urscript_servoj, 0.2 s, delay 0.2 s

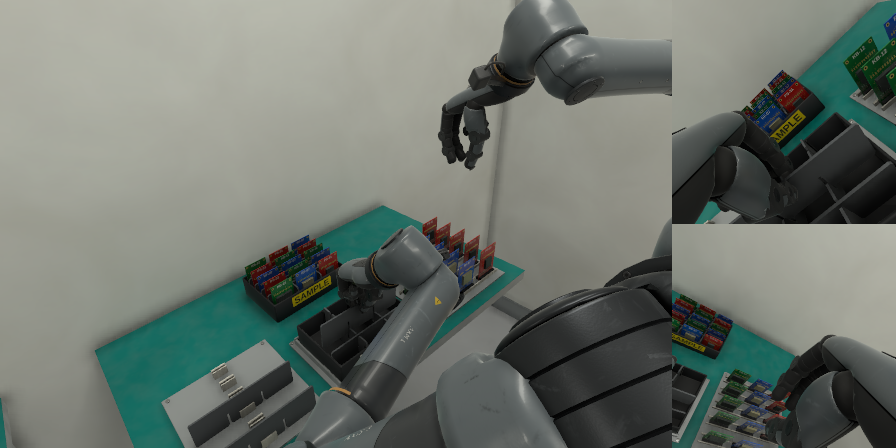R joints 79 56 -56 130 64 -98 86, 504 -33 366, 0 0 -100, 100 0 0, 17, tips 17 30 124, 25 64 125, 6 64 124, -13 40 67. L joints 23 41 -50 116 1 -85 71, 551 146 94, 10 9 -99, -97 -20 -11, 0, tips 16 -41 123, 24 -54 124, 6 -53 125, -13 -42 57. Torso joints 692. Camera 1 404 643, 79 -32 -52, -42 -90 -9
servoj([1.3817, 0.9821, -0.9811, 2.2754, 1.1114, -1.7046, 1.4972]) # right
rq_move(209) # right
set_thumb([0.017, 0.030, 0.124]) # right
set_index([0.025, 0.064, 0.125]) # right
set_middle([0.006, 0.064, 0.124]) # right
set_ring([-0.013, 0.040, 0.067]) # right
servoj([0.4071, 0.7110, -0.8702, 2.0173, 0.0209, -1.4824, 1.2431]) # left
rq_move(255) # left
set_thumb([0.016, -0.041, 0.123]) # left
set_index([0.024, -0.054, 0.124]) # left
set_middle([0.006, -0.053, 0.125]) # left
set_ring([-0.013, -0.042, 0.057]) # left
set_torso([0.692])

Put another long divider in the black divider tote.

servoj([1.3805, 0.9834, -0.9808, 2.2750, 1.1113, -1.7031, 1.4959]) # right
rq_move(208) # right
set_thumb([0.017, 0.030, 0.123]) # right
set_middle([0.006, 0.063, 0.125]) # right
servoj([0.3711, 0.7182, -0.8595, 2.0107, 0.0106, -1.4179, 1.2666]) # left
set_thumb([0.021, -0.073, 0.106]) # left
set_index([0.023, -0.038, 0.117]) # left
set_middle([0.006, -0.037, 0.115]) # left
set_ring([-0.013, -0.041, 0.058]) # left
